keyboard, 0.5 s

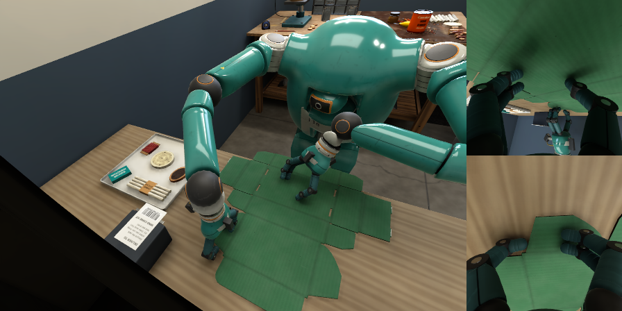R -78 575 293, 4 100 5, 45 -6 89, 48, tips 0 -33 129, 12 31 130, -12 31 130. L 140 554 451, -52 85 -10, 30 7 -95, 66, tips 0 42 145, 12 -41 147, -12 -41 147. Base. Camera 576, -6 67 74, 100 8 0

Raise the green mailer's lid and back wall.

R> d4 r1 w9 x10 thumb 0 2 0 L> z4
